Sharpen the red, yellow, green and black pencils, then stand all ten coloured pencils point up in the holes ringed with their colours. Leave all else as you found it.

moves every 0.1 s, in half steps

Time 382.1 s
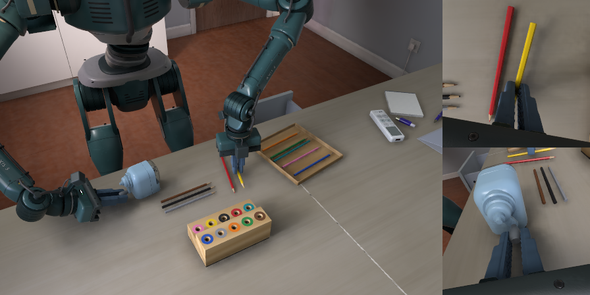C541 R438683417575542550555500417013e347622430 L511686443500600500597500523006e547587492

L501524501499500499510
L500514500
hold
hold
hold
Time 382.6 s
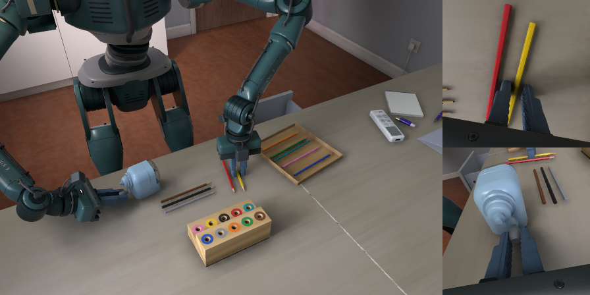C541 R438683417575542550555500417013e347622430 L511689443500600500597500523016e547589492

hold
L497488500
L497474500500500500493
L498472510500492500500
L498478521500480500500
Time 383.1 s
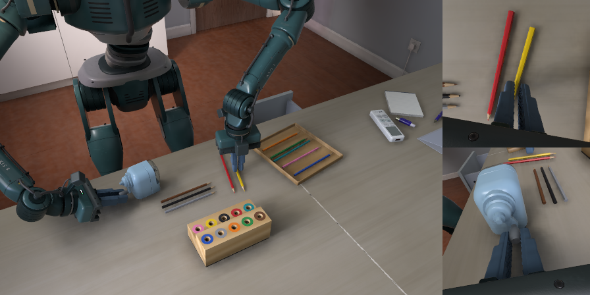C541 R438683417575542550555500417013e347622430 L510684445500600500596500528007e548587493

L503482527500472500500
L510480529500466500500e518486529
L514480530500464500500e517482528
L518482529500464500500
L520482528501464501500
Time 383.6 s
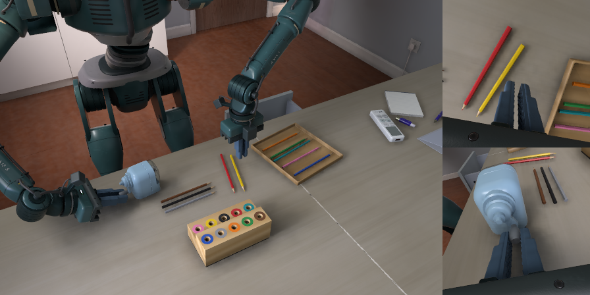C541 R438683417575542550555500417013e347622430 L514679453501600500582499557007e552583501

L521482526501464501500
L523486525500464500500
L524486524500464500500
L527484524500464500500
L527484524500464500500e512490537
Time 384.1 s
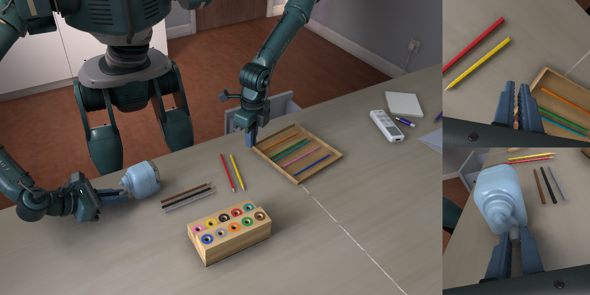C541 R438683417575542550555500417013e347622430 L521674460500600500557500582007e557582512

L527486524500464500500e511490539
L529488523500464500500e508494536
L529488523500464500500
L527486521500464500500
L527488521500464500500e509510546
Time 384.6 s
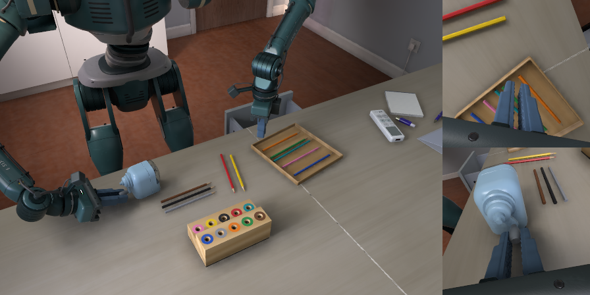C541 R438683417575542550555500417013e347622430 L529670466500600500525500597007e560580523

L529488523500464500500e508510544
L530488521500464500500e505504541
L530488521500464500500e501500537
L530490521500464500500
L530490521500464500500
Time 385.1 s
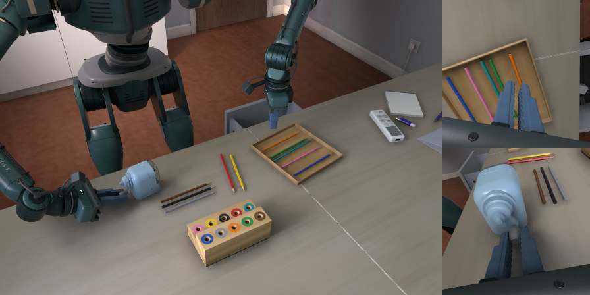C541 R438683417575542550555500417013e347622430 L537667472500600500490500599007e561581535

L532490520501464499500
L532490520501464499500
L532490520499464499500
L532492520499464499500
L532494520500464500500
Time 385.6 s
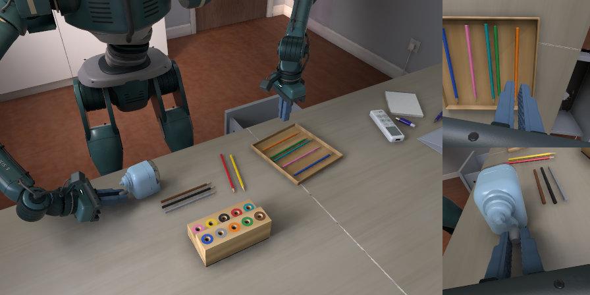C541 R438683417575542550555500417013e347622430 L546664477500600500456500590007e560581545

L532496517500466500500
L526504514500472500500
L517510509500480500500
L510508505500490500500
hold
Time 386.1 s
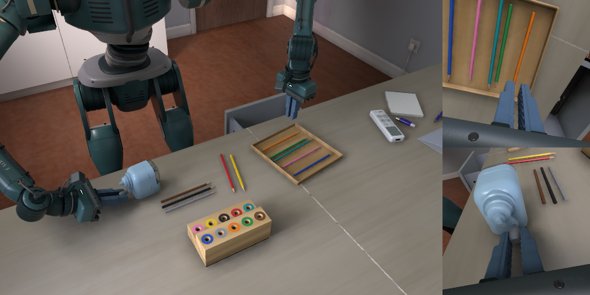C541 R438683417575542550555500417013e347622430 L551665480500600500439500580007e559582549

hold
hold
hold
L496522487500500500493
L496546474
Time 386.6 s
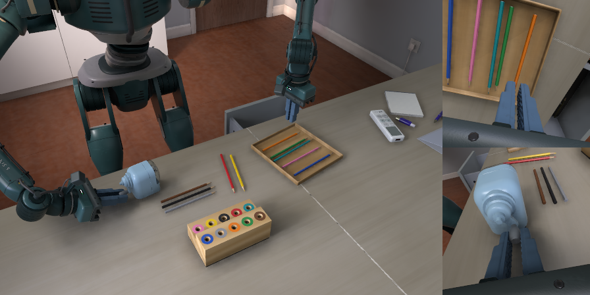C541 R438683417575542550555500417013e347622430 L551669478500600500439500580001e560582547

L496560463e507504437
L495564459
L497556467499502499500
L497546481
L499530493
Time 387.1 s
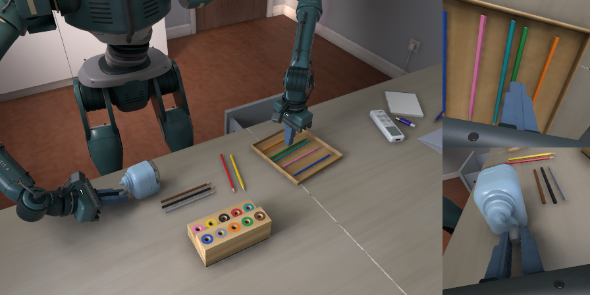C541 R438683417575542550555500417013e347622430 L549684470500600500440500580000e560586531

L500518497
L501512499
L500512500
hold
hold
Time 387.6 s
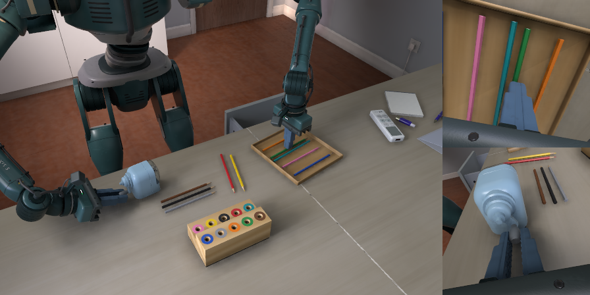C541 R438683417575542550555500417013e347622430 L550686470500600500440501580000e560587530

L499504501
L499502501
L497502506
L494502508
L492502510
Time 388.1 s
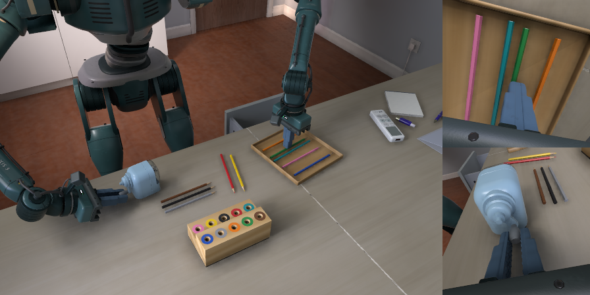C541 R438683417575542550556500417013e347622430 L549686471500600499440501580000e560587531

L494502508
L497502506
L498500504
L500496503
L501486501500500500511
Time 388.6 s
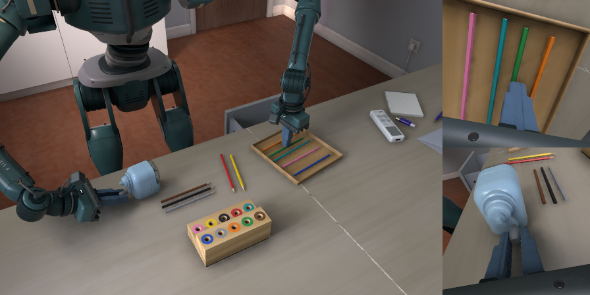C541 R438683417575542550556500417013e347622430 L548685472500600500440500580000e560587532

L510472502
L521464502
L524462503
L522468504
L514482503
